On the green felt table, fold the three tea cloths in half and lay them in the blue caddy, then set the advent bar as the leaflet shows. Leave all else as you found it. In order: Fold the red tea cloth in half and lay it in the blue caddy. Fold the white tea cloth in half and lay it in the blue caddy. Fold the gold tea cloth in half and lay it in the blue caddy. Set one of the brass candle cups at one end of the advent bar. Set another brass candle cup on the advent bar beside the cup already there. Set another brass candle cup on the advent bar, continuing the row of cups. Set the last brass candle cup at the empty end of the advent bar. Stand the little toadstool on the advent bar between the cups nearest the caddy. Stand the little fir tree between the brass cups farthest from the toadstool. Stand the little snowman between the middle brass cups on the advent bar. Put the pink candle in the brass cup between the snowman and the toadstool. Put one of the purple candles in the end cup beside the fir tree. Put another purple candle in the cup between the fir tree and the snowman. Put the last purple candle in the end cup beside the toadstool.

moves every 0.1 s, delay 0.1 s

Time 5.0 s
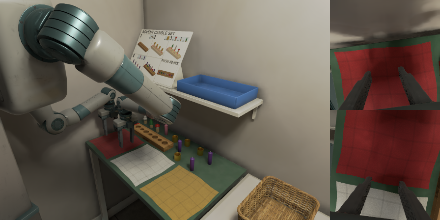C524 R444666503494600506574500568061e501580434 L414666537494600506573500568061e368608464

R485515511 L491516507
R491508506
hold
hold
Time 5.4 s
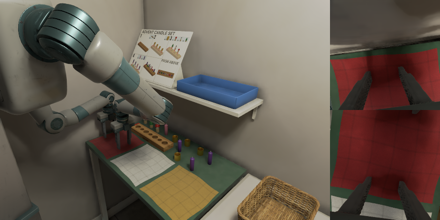C524 R439671507495600506574500568061e493582438 L411672539494600506573500568061e366608465

hold
hold
R500500499 L500500500
R500502500 L499502500500501500500
R500503500 L499503500
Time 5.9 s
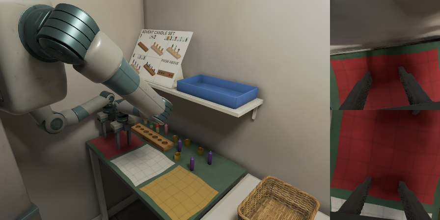C524 R439672507494600506574500568061e493582438 L411672540494600506574500568061e366608465

R499503500 L499503499
R499503499 L500503499
R499503499 L500502499
R500503499 L500502499
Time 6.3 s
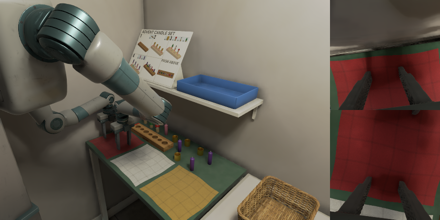C524 R439673508494600506574500568061e492583438 L411673540494600506574500567061e366608465

R500502499 L500502499
R500502499 L499502499
R500502499 L499503500
R500503500 L499503500500500500497
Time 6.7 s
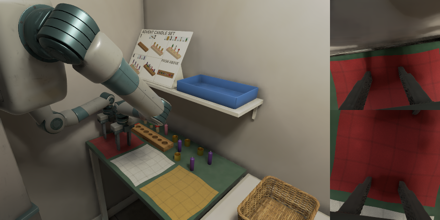C524 R439674507494600506574500568061e491583438 L411674540494600506574500567061e366608466

R500503500
R500504500500500501497 L499502499500500500500
R500503500501500500496
R500503500501500500509
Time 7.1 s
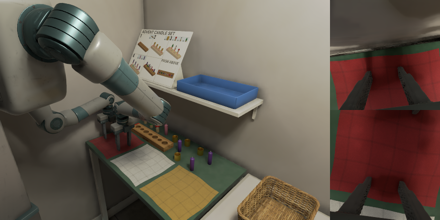C524 R439674508494600506574500568058e491583438 L411674540494600506574500567058e366608466

R499503499
hold
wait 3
R499503499500500500494 L499502499500500500496
R499502499
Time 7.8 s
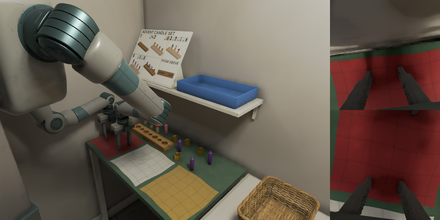C524 R439674508494600506574500568060e491583438 L411674540494600506574500567058e366608466

hold
hold
R499501499501500500494 L499502499500500500493
hold
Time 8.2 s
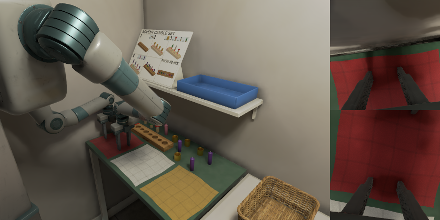C524 R439674508494600506574500568049e491583438 L411674540495600506574500567048e366608466

hold
R500502499 L499501499
R500502499500500500495 L499502499501500500494
hold
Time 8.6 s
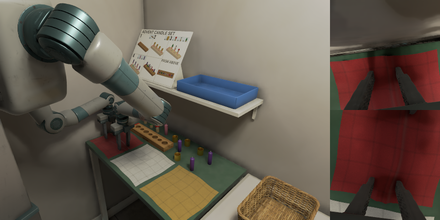C524 R439674508494600507574500568044e491583438 L411674540495600506574500567043e366608466

hold
hold
R500502500500500500493 L500502500500500500495
hold
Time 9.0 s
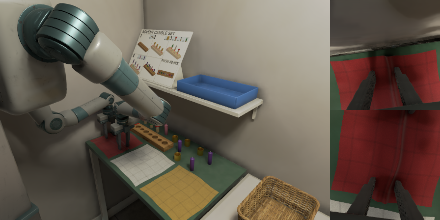C524 R439674508494600506574500568037e491583438 L411674540494600507574500567038e366608465

hold
R500501499
R500501499501500500495 L500501500500500500494
R500502499
hold
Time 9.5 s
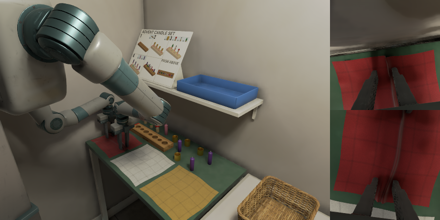C524 R439674508494600506574500568033e491583438 L411674540494600506574500567032e366608466

L499502499
R500502499500500500494 L499502499501500500494
hold
hold
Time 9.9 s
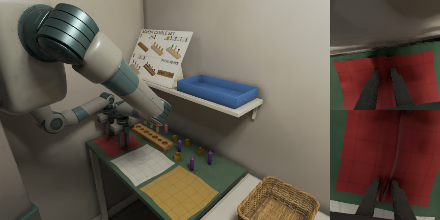C524 R439674507494600507574500568027e491583438 L411674540495600506574500567027e366608466

hold
R501502500500500500494 L500502500500500500495
hold
L500502500
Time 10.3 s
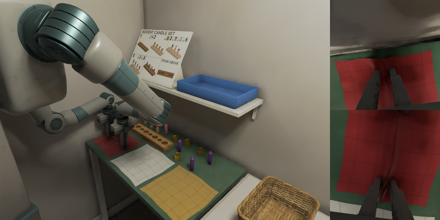C524 R439674508494600507574500568022e491583438 L411674540494600507574500567022e366608465

hold
R500502499500500500494 L500502500500500500493
hold
R500501499
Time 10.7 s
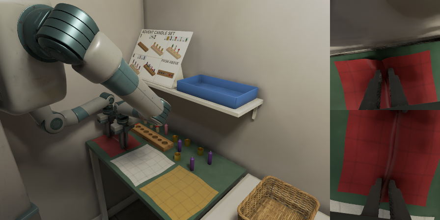C524 R439674508494600506574500568016e491583438 L411674540494600506574500567016e366608466

R500502499
R500502499500500500494 L499501499501500500495
hold
L499502499
hold
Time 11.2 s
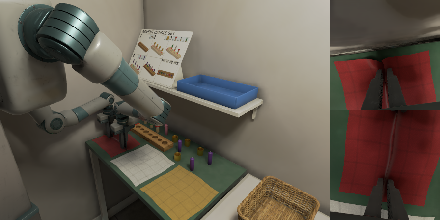C524 R439674508494600506574500568011e491583438 L411674540494600507574500567011e366608465

R500502499500500500497 L499502499500500500497
R500502499500500500504 L499502499500500500497
hold
hold
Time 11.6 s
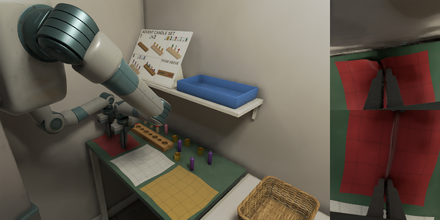C524 R439674508494600506574500568006e491583438 L411674540495600507574500567006e366608465

R500502499500500500490 L500502499500500500495
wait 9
R500501499 L500500499
R500499499 L500498499
R500494499 L500493499
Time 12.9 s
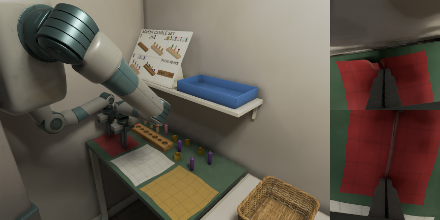C524 R439674508494600506574500568002e491583438 L411674540494600507574500567002e366608465

R500488499 L499488499
R500481499501500500500 L499481499
R500477498 L499477499
R500474498 L500473499500499501500
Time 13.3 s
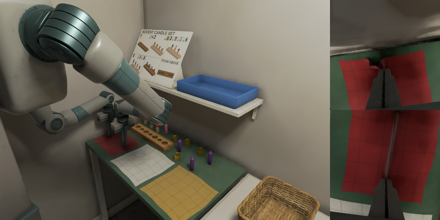C524 R439671508494600506574500568002e493582438 L411671540495600507574500567002e366609465

R500472498 L500472499
R500471499 L500471499
R501471499 L500471500
R501471499 L500471500
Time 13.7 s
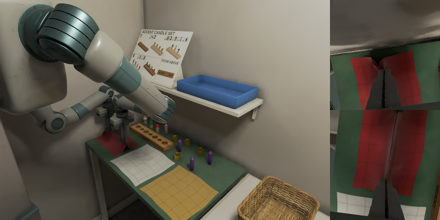C524 R439663507494600507574500568002e496580438 L411662539494600507574500568002e367608466

R501471498 L500471499
R502471497500500499500 L501471498501500499500
R503471496501501498500 L502472497501500498500
R504472495502501496500 L504472496502500497500
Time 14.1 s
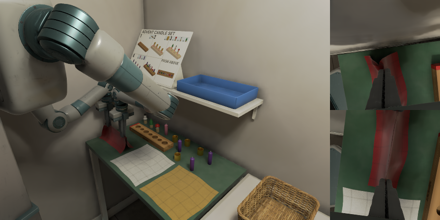C524 R440653507494600507574499568002e499577439 L411653539494600507574500568002e368607467

R506472495502500495500 L506472495503500496500
R507473494503500494500 L507473494503500495500e501500498
R508474494503500494500 L507475494503500494500
R507478494503500494500e508489504 L506478495503500494500
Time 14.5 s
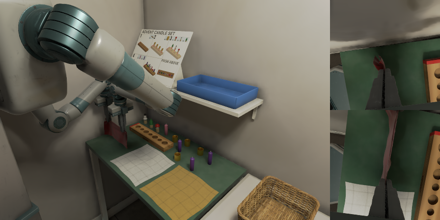C524 R441644506499600510574494567002e502574440 L413644538499600510573494568002e370607466

R506482495503500495500 L506481496503500495500
R505487496502500496500 L504486496503500496500
R503491496501500497500 L503491497
L501495498
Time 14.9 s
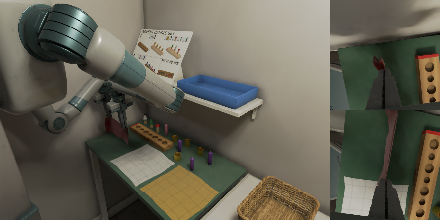C524 R443638505505599513573487567002e504571440 L415637537505599513573488567002e370608464

hold
hold
hold
R500499499
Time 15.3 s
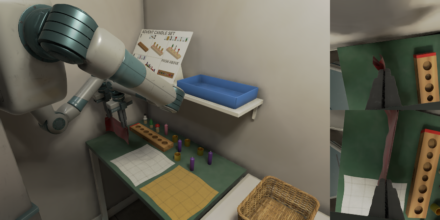C524 R444637504506599514573486567002e505570441 L416636536506599513573487567002e370608464

hold
hold
hold
hold
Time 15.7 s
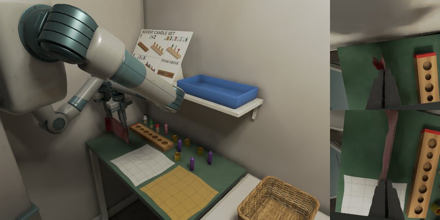C524 R444637504506599514573486567002e505570441 L416636536506599513573487567002e370608464

hold
B499498496
B496493484
B490485467
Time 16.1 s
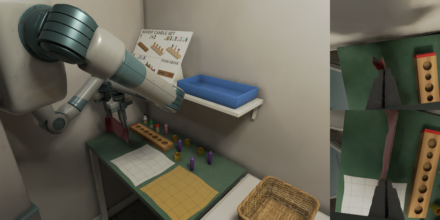C524 R444637504506599514573486567002e505570440 L416636536506599513573487567002e370608463

B485478451
B481473440
B480471435
B481473438
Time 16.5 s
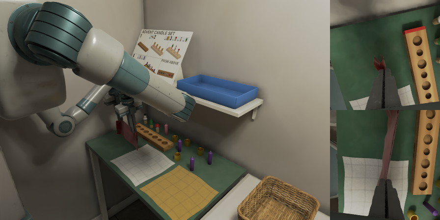C524 R462637486508599512581486556002e514570415 L439636522508599512581487557002e384608455

B485477447
B489484462
B494492480
hold
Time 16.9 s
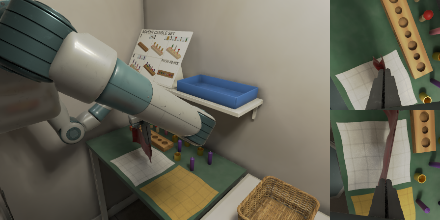C524 R480636462509599512589486544002e521570383 L462636501509599512589487544002e398608444

hold
hold
hold
hold
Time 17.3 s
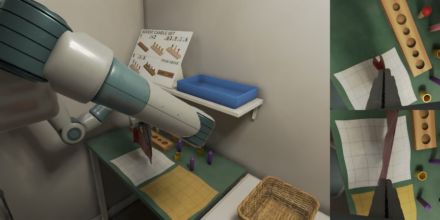C524 R481637461510599511590486542002e521570381 L464637500510599511589487543002e399608443

hold
hold
hold
L499499500
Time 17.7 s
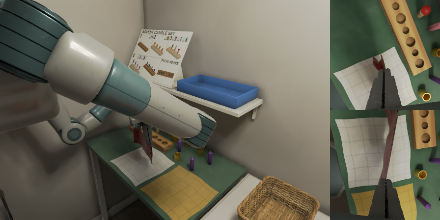C524 R482637460510599511590486542002e521570381 L464636499510599511589487543002e399608443

hold
hold
hold
hold
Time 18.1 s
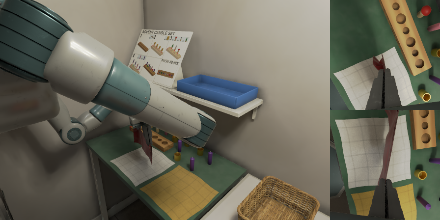C524 R482637460510599511590486542002e521570381 L464636499510599511589487543002e399608443

hold
hold
hold
hold
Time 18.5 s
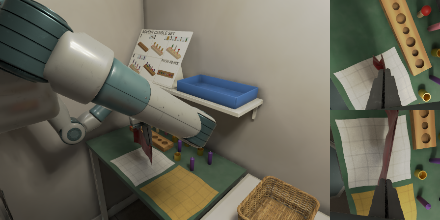C524 R482637460510599511590486542002e521570381 L464636499510599511589487543002e399608443

hold
Re492512496
R499499500e482527490
Re471539486
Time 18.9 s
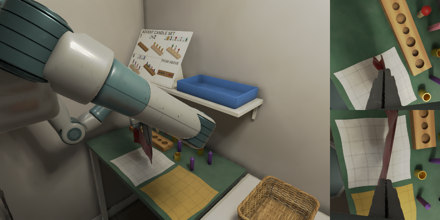C524 R482636460510599511590486542002e520571381 L464636499510599511589487543002e399608443

Re465542485
R499499499e461541487
Re458539488
Re455537491
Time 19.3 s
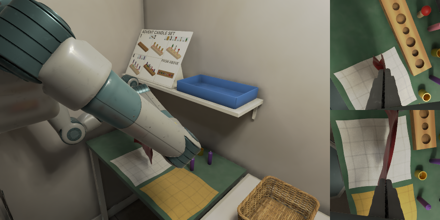C524 R481636460509599511590487542002e510584377 L464636499510599511589487543002e399608443

Re453534493
Re451531495
Re450528497
Re448525499
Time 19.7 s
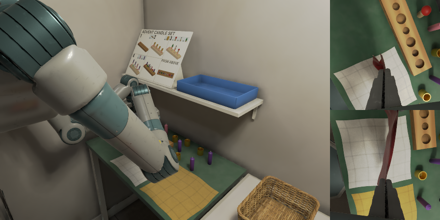C524 R481636460509599511590487542002e495596374 L464636499510599511589487543002e399608443

Re447522501
Re448518503
Re460512503
hold
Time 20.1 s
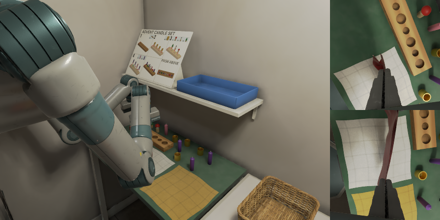C524 R481636460509599511590487542002e477603374 L464636499510599511589487543002e399608443

R500499499
hold
hold
hold
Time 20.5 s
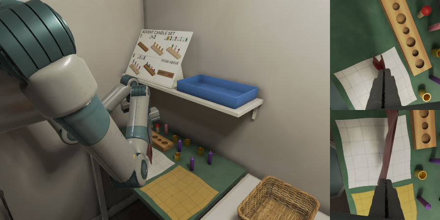C524 R482637460510599511590486542002e472605375 L464636499510599511589487543002e399608443

hold
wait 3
Le497500507
Le488501519
Le479500531
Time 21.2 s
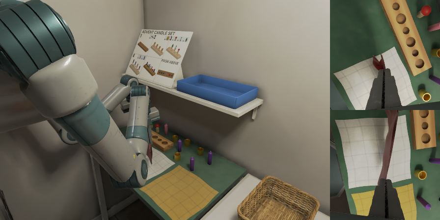C524 R482637460510599511590486542002e472605375 L464636499510599511589487543002e399608443

Le475499538
Le474496541
Le475494543
Le476492544
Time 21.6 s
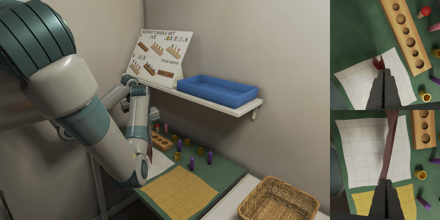C524 R481637460510599511590486542002e472605375 L464636499509599512589487543002e391608454

Le477489544
Le479487542
hold
hold
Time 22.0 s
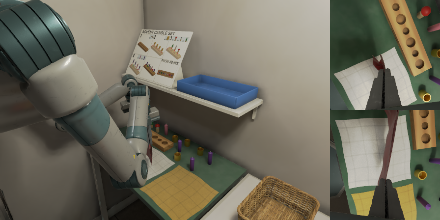C524 R481636460510599511590486542002e472605375 L464636499509599512589487543002e384605468

Le498497508
hold
L500499499
hold
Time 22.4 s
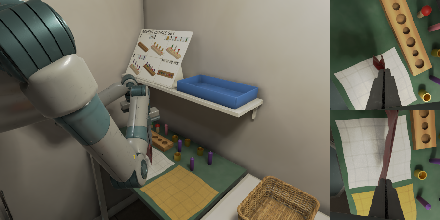C524 R481637460510599511590486542002e472605375 L464636499510599511589487543002e382603472

hold
R501498499 L500498499
R502497498501500499500 L501497498501500499500
R505495497502500497500 L503495497502499497500
R507494496502499496500 L505494496502499496500
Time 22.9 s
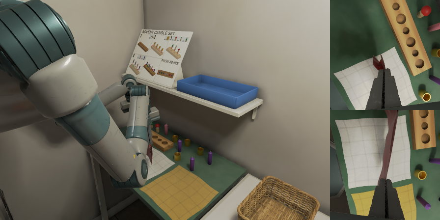C524 R482636460510599511590486542002e472605375 L464636499510599511589486543002e382603472

R510491495503499494500 L508491494503499494500
R513488494503498492500 L510488493504499492500
R517485493504498491500 L513485492505498491500
R520482493505498489500 L515482491505498489500
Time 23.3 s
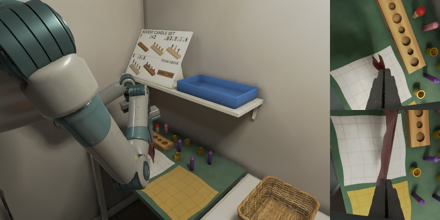C524 R485634459516598514588479543002e474605373 L466634498516598514588480543002e381604471

R522479492506498488500 L517479490506498488500
R524476491507498486500 L519477489507498487500
R527472490507497485500 L521473488508497486500
R529470490507497485500 L522471487508497485500
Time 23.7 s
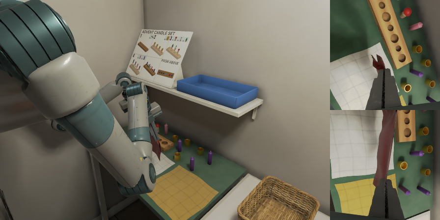C524 R491629457527594520584467543002e479605368 L471629495526595519584468544002e380606467

R531467490507497485500 L523468486508497484500e502504487
R530466490508497485500 L524467487508497484500e504504488
R530465490508497485500 L523465488508496485500e507503489
R529465490507497485500 L523465488507496486500
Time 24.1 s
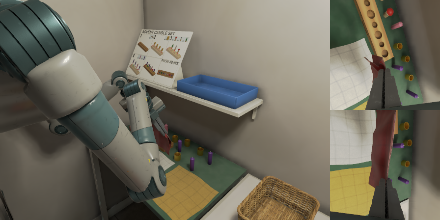C524 R501617453543585529574448543002e487603362 L479618490543585529574448543002e381608462

R528464490506497486500 L522464488507497487500
R528463491506497487500 L522464488507497488500
R528462491506497488500 L521462488507497488500
R527462491506497489500 L521462488506497489500e519498491
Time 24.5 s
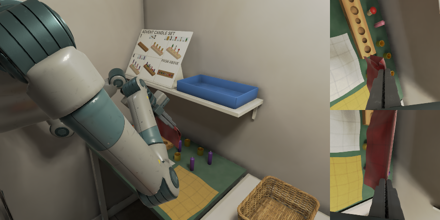C524 R511606450555575537563434541002e495600357 L487606486554575537563434541002e384609458

R526462491506497489500 L521461489506497489500e520497492
R526460492507497490500 L521460489507497490500e523496493
R526459492507497490500 L521459489507496490500e525495492
R526458492507497491500 L521458489508496490500e527494492
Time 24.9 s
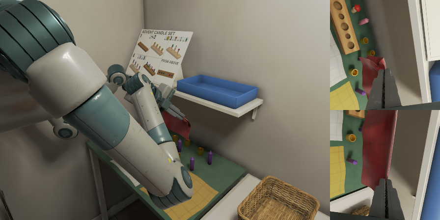C524 R520593447562565545552424538002e503596352 L494594482562565544553424538002e391608454

R525458492507496491500 L521457490508496491500e529493492
R524458492507496491500 L520456490508496491500e531491493
R523457493507496492500 L519455491507496492500e533489494
R522456494506497493500 L519455491506496493500e534487495
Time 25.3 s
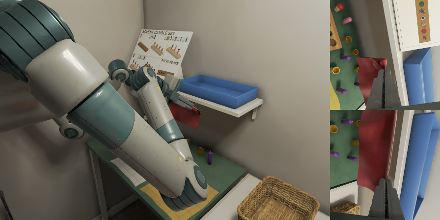C524 R529580445566555552543416534002e511591346 L502580478566555552543416534002e400606451

R522456495505497494500 L518456492505496494500e536484496
R520457496504498495500 L517456493505497495500e537482497
R518457497503498496500 L515456495504497496500e538480499
R516456498503498498500 L514456496e539478500
